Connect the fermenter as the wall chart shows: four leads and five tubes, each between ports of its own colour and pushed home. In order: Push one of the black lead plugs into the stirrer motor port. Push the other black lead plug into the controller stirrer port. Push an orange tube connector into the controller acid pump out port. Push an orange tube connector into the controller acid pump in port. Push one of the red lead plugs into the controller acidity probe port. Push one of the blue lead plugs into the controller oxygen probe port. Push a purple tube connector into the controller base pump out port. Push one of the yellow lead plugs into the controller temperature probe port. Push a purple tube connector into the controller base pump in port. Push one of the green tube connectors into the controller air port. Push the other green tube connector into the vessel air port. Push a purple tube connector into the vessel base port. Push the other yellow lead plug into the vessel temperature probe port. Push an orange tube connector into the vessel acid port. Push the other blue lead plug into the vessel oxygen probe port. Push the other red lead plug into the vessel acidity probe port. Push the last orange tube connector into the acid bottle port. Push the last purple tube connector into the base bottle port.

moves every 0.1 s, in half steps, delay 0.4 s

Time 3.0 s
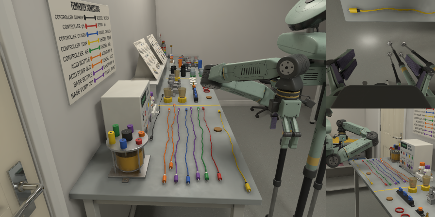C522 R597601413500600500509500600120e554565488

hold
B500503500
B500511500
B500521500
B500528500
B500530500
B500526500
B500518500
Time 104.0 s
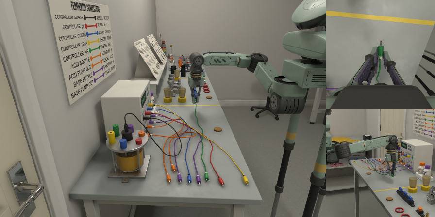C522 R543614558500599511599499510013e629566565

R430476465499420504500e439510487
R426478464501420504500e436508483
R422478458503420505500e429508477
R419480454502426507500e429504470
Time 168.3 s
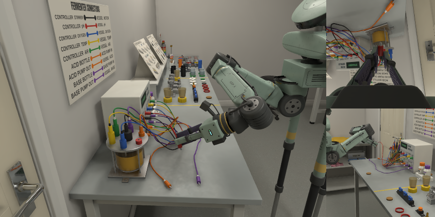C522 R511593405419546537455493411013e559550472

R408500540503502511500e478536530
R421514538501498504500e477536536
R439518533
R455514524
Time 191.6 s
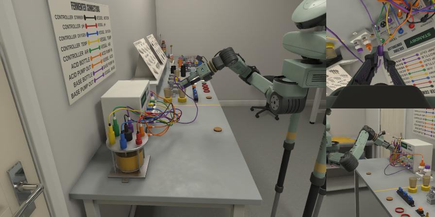C522 R524579519416551518461466415013e627584569

R430518592529496517500
R427518589527498517500
R427520587523498516500
R424524585520498513500
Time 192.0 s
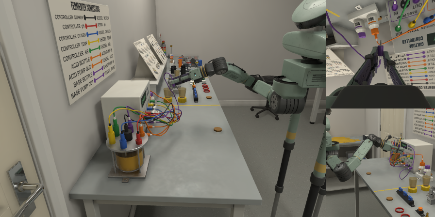C522 R514581540408532523470482406013e638599570

R422526576516498510500
R423528555509500506500
R427530538
R439526522
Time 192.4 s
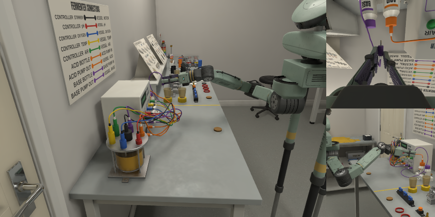C522 R500585559405518526473497404013e638608569

R454520513
R474510504
R488504499
hold
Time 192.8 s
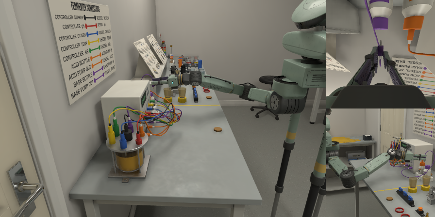C522 R485591570404513526474501404013e629612568

hold
R500500498
hold
R500502500
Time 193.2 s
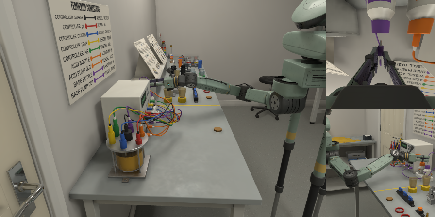C522 R480593571404513526473501404013e624613567

R500508500501500502500
R502512500
R502512500
R500510500
R500512500
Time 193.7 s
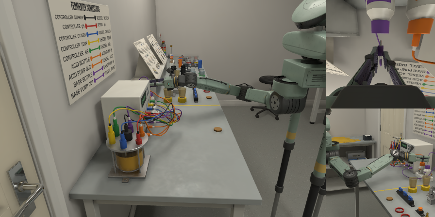C522 R480593571404513526474501404013e624613567

R500514500
R500512500
R500512500
R500514500
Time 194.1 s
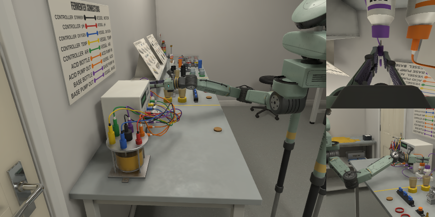C522 R481595571404512526473501404013e625615567

R500518500
R498522500
R500520500
R500520500
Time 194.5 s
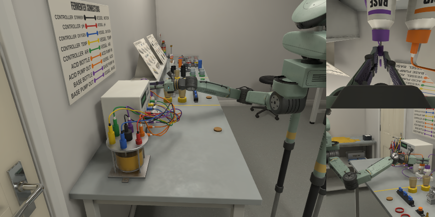C522 R481597571404511527473502404013e625617566

R498522500
R498526500
R498530500
R498528500
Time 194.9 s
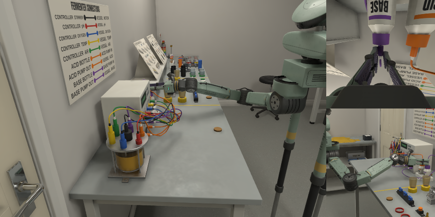C522 R481599571404510527474502404013e625619566

R498530500
R498536500
R498504500497500495500
hold
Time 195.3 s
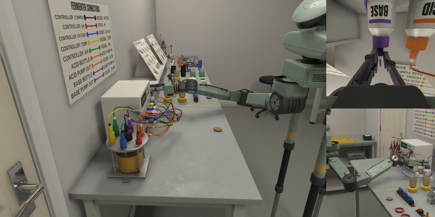C522 R481600571404509527474502404013e625621565

hold
hold
hold
hold
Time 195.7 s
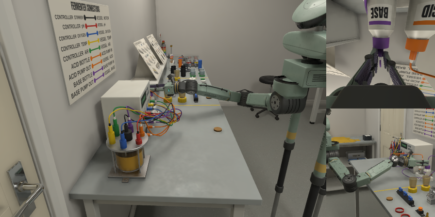C522 R481600571404510527473502404013e625622565

R500500498499500498511
hold
hold
hold
hold
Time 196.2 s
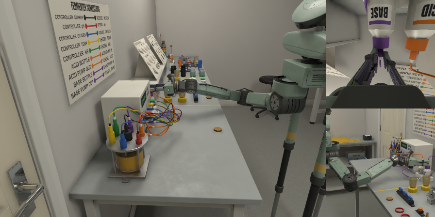C522 R481600571404511527473502404013e625620566

hold
R517498496
R548490489
R579474488
R602456496
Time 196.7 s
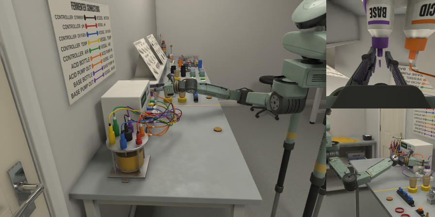C522 R481600571404512526474501404024e625619566

R611440508
R613430517e613448502
R608428522
R596436519
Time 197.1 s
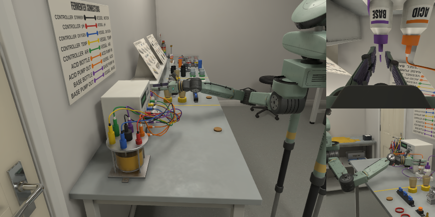C522 R489598569404512527473501404024e633619567

R582444518
R563458513
R541470510
R517488504
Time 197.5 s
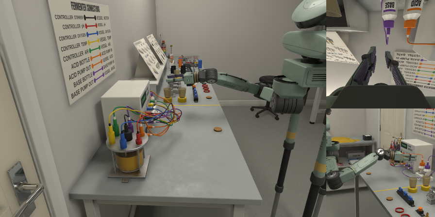C522 R512585572404512527473501404024e654610567

R504496501
hold
hold
hold
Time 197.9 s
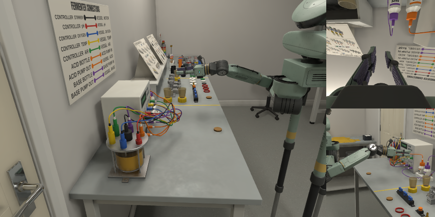C522 R526576575404512527473501404024e669600564

hold
hold
hold
hold
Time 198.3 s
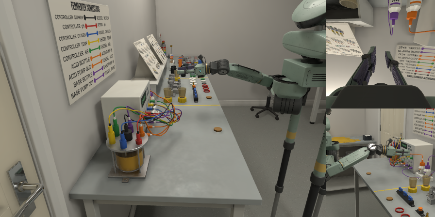C522 R526576575404512526473501404024e669600564

hold
hold
hold
hold
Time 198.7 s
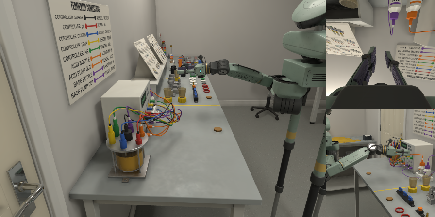C522 R526576575404512527473501404024e669600564

done
